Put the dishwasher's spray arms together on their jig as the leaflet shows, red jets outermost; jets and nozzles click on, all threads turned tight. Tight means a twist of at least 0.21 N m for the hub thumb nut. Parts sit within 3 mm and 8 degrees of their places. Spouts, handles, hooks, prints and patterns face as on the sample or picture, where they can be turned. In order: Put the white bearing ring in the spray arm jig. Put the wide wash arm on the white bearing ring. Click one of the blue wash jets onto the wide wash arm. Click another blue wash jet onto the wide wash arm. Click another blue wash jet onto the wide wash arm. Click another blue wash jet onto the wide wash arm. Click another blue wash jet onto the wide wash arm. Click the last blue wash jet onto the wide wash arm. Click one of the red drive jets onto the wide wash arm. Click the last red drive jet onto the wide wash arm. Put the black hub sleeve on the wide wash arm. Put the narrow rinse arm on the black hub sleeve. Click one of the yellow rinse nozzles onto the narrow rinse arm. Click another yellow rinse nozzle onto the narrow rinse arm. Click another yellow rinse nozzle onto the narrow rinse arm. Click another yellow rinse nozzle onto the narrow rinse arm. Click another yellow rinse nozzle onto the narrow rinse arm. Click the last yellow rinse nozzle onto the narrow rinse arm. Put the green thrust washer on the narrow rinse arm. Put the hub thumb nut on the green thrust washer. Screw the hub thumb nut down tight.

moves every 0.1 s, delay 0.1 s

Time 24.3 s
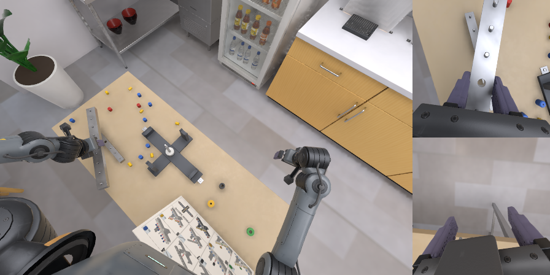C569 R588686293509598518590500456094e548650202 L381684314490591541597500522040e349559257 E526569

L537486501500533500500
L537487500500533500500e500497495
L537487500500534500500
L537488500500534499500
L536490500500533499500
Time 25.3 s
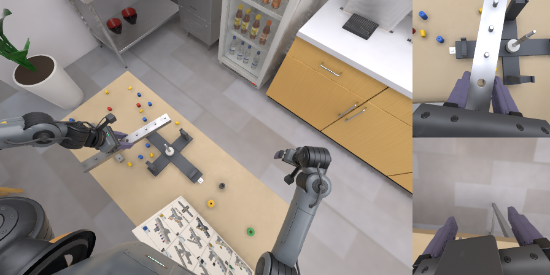C569 R588685293509598518590500455094e548650203 L422672313537591519546500411040e351560264 E526569

L535493498500533500500
L535494497500533499500
L534495497500533499500
L534496498500533500500
L533497498500533500500
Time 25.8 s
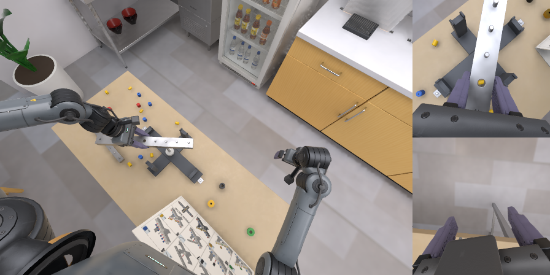C569 R588685293509598518590500455094e548650203 L441670311541591492482500402040e358571280 E526569

L533499498500533499500e527521538
L531501498500532500500e531520537
L525503500501526500500e529516531
L517506498500517500500e522511521
L508503499500508500500e512508510
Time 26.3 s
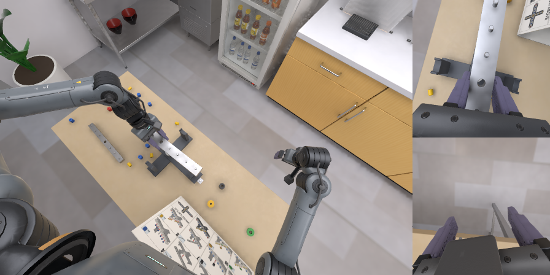C569 R588685293509598518590500455094e548650202 L456672309532591473435500424040e373581297 E526569

Le503503502
hold
L499499501500500499500
hold
hold
